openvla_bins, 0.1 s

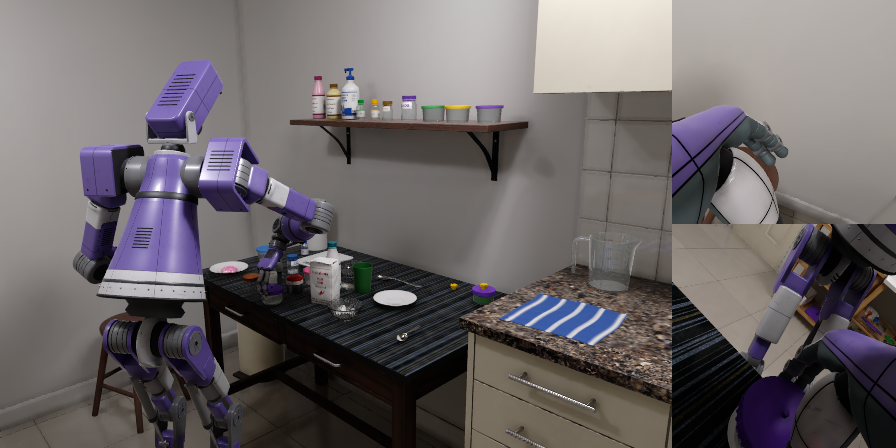R -226 227 1918, 2 97 23, -53 21 -82, 71, tips 15 5 124, 25 91 125, 6 92 125, -10 43 56. L -621 55 2121, 33 38 87, 92 7 -38, 84, tips 15 3 124, 24 -96 125, 6 -96 125, -10 -40 66. Base. Camera 710, -2 -97 -23

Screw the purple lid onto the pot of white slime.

128 128 128 128 163 135 150 128 128 128 128 128 128 128 128 128 128 128 128 128 128 128 128 128 128 224 128 128 128 128 128 128 128 128 128 128 128 128 128 128 128
